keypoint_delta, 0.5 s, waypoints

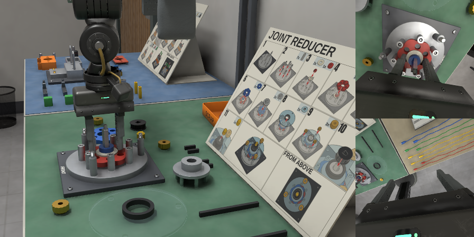R -10 28 303, 0 100 0, 15 0 -99, 110. L -143 346 797, 0 100 0, -95 0 -33, 44. Base. Camera 398, 0 34 94, 100 -1 0

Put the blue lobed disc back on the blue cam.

R500500500 L499437505500499499500499501 B500500500
